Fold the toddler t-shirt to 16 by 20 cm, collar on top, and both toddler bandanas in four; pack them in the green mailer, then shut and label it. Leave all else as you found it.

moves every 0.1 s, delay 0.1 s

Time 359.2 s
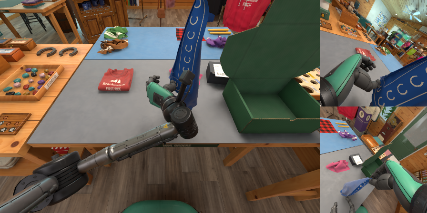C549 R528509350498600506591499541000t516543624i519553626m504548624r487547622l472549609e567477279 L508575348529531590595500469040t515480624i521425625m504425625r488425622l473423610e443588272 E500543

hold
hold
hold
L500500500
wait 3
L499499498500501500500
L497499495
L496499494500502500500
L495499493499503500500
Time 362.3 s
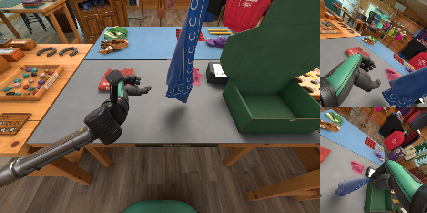C549 R525509351506600502519497598000t515543624i519552626m504549625r487547622l472549609e586481276 L487573341568540562567501426040t515480624i521425625m504425625r488425622l473423610e396574255 E500543

R497500500499479498500 L483497503499513501500
R496500500498479498500 L485497503498513501500
R497500500498479498500e507506501 L487497504498512502500
R496499500499479498500 L488497505499512502500
R497500500501479498500 L489498505499512502500
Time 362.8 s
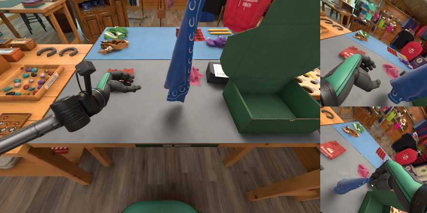C549 R524509351510600502482500598000t514543624i519552626m504549625r487547622l472549609e590485277 L479572342579543544549500413040t515480624i521425625m504425625r488425622l473423610e384559250 E500543

R496500500502479498500 L491497505499512501500
R496499500502479498500 L493498505499511501500
R496500499502479498500 L494498506500510501500
R496500499503479499500 L494498508500509502500
R495500499503479499500e506507502 L494497509500509502500
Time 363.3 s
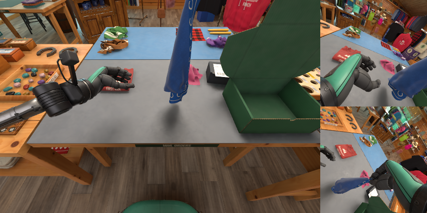C549 R522509351511599509448498585000t514543624i519552626m504549625r487547622l472549609e594490279 L476571344585545528531500405040t515480624i521425625m504425625r488425622l473423610e380550249 E500543

R495499499503480499500 L494497510499509502500
R495499499503480498500 L494497510500509501500
R495500499502480498500 L495498510500509501500
R495500500502481498500 L496497511500509501500
R495500500502481499500 L496497512499508501500e502491512
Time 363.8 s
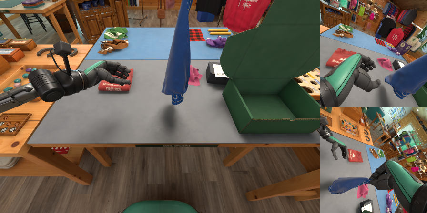C549 R519509351510598518421496562000t514543624i519552626m504550625r487547622l472549609e595494281 L473570349587547514516501401040t515480624i521425625m504425625r488425622l473423610e380545253 E500543

R495500499502482499500 L497497511500508501500e503494511
R495500499502482499500 L497497511500507501500e504498511
R495499499503483499500 L498497510500507501500
R495501499502483498500 L498498510500507501500
R495499500502484498500 L499497510500507501500
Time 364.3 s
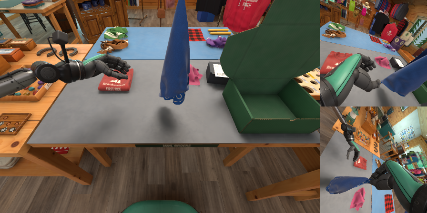C549 R516509351505597525405497531000t513543624i519551626m504550625r487547622l472549609e594497284 L472569354587549502502500400040t515480624i521425625m504425625r488425622l473423610e382544259 E500543

R495499500502485499500e494502505 L499498509500506501500
R496500500502486499500 L499498508500505501500
R496500499501486499500 L500498507500504501500
R496500499501487499500 L500497507500504500500
R497499500501488499500
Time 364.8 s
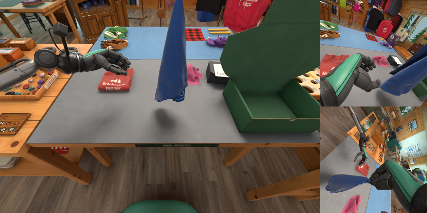C549 R514509351500596529400498507000t513543624i519551626m504550625r487547622l472549609e591499287 L471567358586550494493500400040t515480624i521425625m504425625r488425622l473423610e386547263 E500543

R496499500502489499500 L500500501500501500500
R496499499502490499500
R497500499501492499500
R499500499500495500500 L500499500
R500500500500498500500
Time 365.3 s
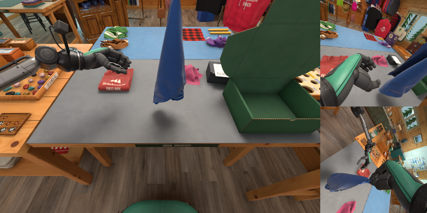C549 R512509351497595530400500491000t513543624i519551626m504550625r487547622l472549609e588500289 L471567358586550493492500400040t515480624i521425625m504425625r488425622l473423610e386547264 E500543

hold
hold
hold
hold
hold
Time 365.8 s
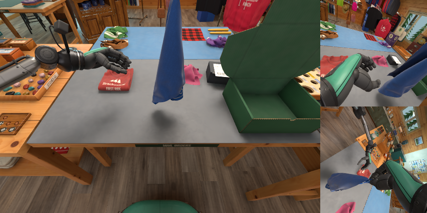C549 R512509351497595531400500491000t513543624i519551626m504550625r487547622l472549609e588500289 L471567359586550493492500400040t515480624i521425625m504425625r488425622l473423610e386547264 E500543

hold
hold
hold
hold
hold
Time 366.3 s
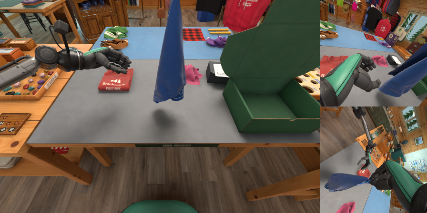C549 R512509351497595531400500491000t513543624i519551626m504550625r487547622l472549609e588500289 L471567359586550493492500400040t515480624i521425625m504425625r488425622l473423610e386547264 E500543

hold
hold
hold
hold
hold
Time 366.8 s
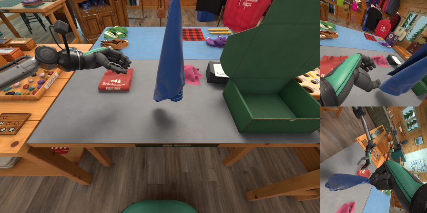C549 R512509351497595531400500491000t513543624i519551626m504550625r487547622l472549609e588500289 L471567359586550493492500400040t515480624i521425625m504425625r488425622l473423610e386547264 E500543

hold
L504501501500501500500i500501500r500501500
L508502502t500496500i500505500m500504500r500505500l500503500
L512502503500502500500
L514502504500502500500t500496500i500504500m500504500l500503500
L515503505500503500500t500496500m500501500l500503500
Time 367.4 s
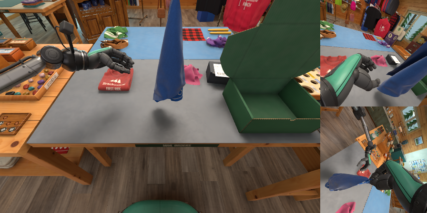C549 R512509351497595531400500491000t513543624i519551626m504550625r487547622l472549609e588500289 L476568360586550490489500401031t515476624i521430625m504430625r488430622l472426610e388549267 E500543

L516504505500503500500t500500501m500501500l500501500
L517505505500503500500t500497500i500502500m500501500l500501500
L518505506500503500500t501490498i500506499m500504500e511502513
L518504506500503500500t500501500i500499500m500501500
L517503506501503500500t499503500i500498500
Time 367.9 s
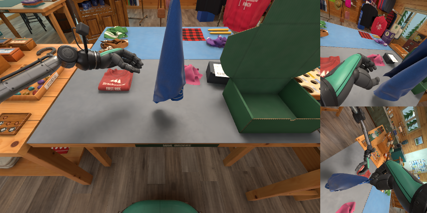C549 R512509351497595531400500491000t513543624i519551626m504550625r487547622l472549609e588500289 L485571363586550485483500401024t516472624i521433625m504432625r488430622l472428610e394551273 E500543

L515504505t499506501
L514503504500502500500
L512503503500502500500
L510502503500502500500
L506501502
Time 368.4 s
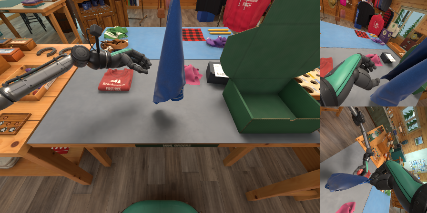C549 R512509351497595531400500491000t513543624i519551626m504550625r487547622l472549609e588500289 L491573364585550482480500402030t515476624i521431625m504431625r488430622l472428610e399553278 E500543

hold
hold
hold
hold
hold
hold
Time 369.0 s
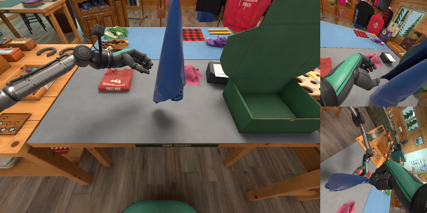C549 R512509351497595531400500491000t513543624i519551626m504550625r487547622l472549609e588500289 L491572365585550482479500402030t515476624i521431625m504431625r488430622l472428610e399553278 E500543

hold
hold
hold
hold
hold
L503501500
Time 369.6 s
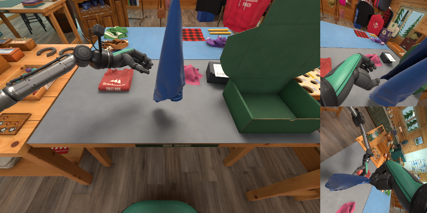C549 R512509351497595531400500491000t513543624i519551626m504550625r487547622l472549609e588500289 L491572365585550482480500402030t515476624i521431625m504431625r488430622l472428610e399553278 E500543

L507502500500501500500
L511503499
L512504499500501500500
L514505499500501500500
L515505499500502500500
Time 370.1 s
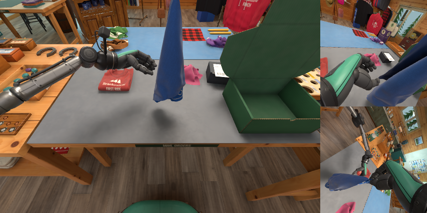C549 R512509351497595531400500491000t513543624i519551626m504550625r487547622l472549609e588500289 L497575364585550481478500403030t515476624i521431625m504431625r488430622l472428610e402555280 E500543

L515506499
L515506498
L514507498
L514507497
L513507497
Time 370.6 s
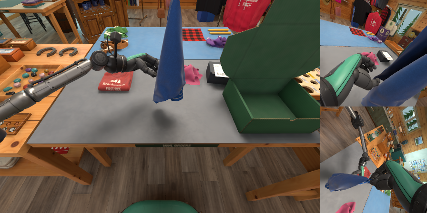C549 R512509351497595531400500491000t513543624i519551626m504550625r487547622l472549609e588500289 L504578364584550480476500403030t515476624i521431625m504431625r488430622l472428610e406556282 E500543

L512507496
L510506497
L508505497e502498503
hold
L501500499
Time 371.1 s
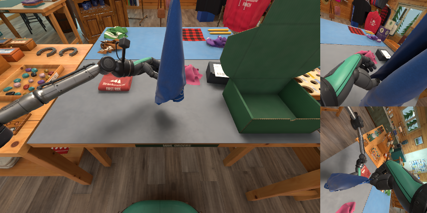C549 R512509351497595531400500491000t513543624i519551626m504550625r487547622l472549609e588500289 L508580362584550480476500403030t515476624i521431625m504431625r488430622l472428610e407556283 E500543

hold
hold
hold
hold
L500500500
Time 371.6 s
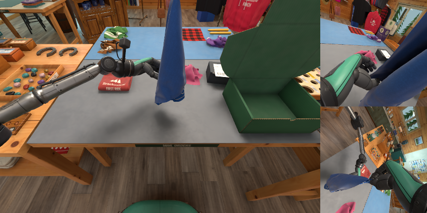C549 R512509351497595531400500491000t513543624i519551626m504550625r487547622l472549609e588500289 L508580362584550480477500403030t515476624i521431625m504431625r488430622l472428610e407556283 E500543

hold
hold
hold
hold
hold
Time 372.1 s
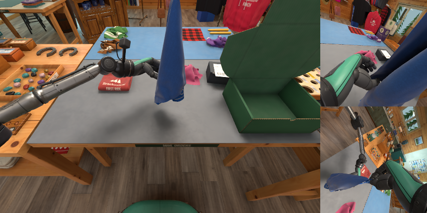C549 R512509351497595531400500491000t513543624i519551626m504550625r487547622l472549609e588500289 L508580362584550480477500403030t515476624i521431625m504431625r488430622l472428610e407556283 E500543

hold
hold
hold
hold
hold
